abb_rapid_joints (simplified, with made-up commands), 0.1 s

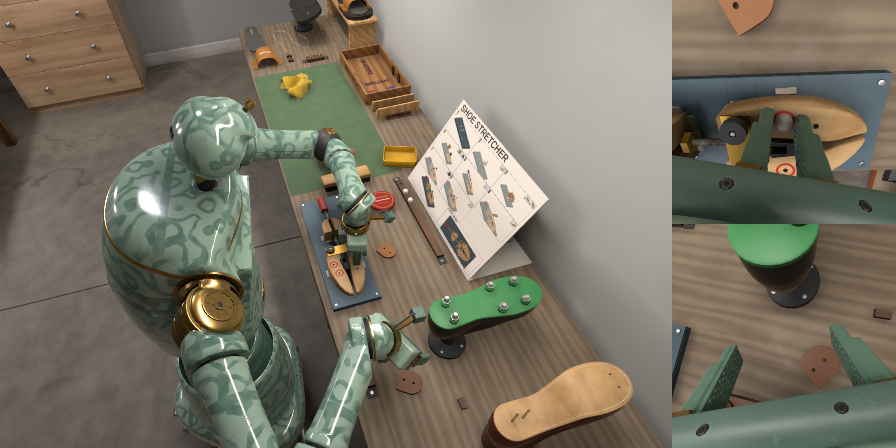R joints 68 75 -60 136 83 -74 -127, 474 -246 120, 50 29 -82, 50 -87 0, 84. L joints 80 21 -77 114 118 -128 -53, 413 45 59, 0 0 -100, -13 -99 0, 21. Torso joints 229. Base. Camera 292 -664 1015, 7 66 -75, 99 -15 -4
T_ROB_R: MoveAbsJ [68.0,74.9,-60.2,136.3,83.3,-73.9,-126.6], v10, fine, tool0;
T_ROB_R: g_MoveTo 84.1;
T_ROB_L: MoveAbsJ [80.2,21.2,-77.3,114.3,118.0,-127.9,-53.1], v10, fine, tool0;
T_ROB_L: g_MoveTo 20.6;
Set_torso [228.9];
Set_base [0.0,0.0,0.0];

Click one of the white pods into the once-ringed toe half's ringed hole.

T_ROB_L: MoveAbsJ [81.6,21.2,-77.5,114.6,119.5,-128.0,-52.5], v60, fine, tool0;
T_ROB_L: g_MoveTo 20.5;
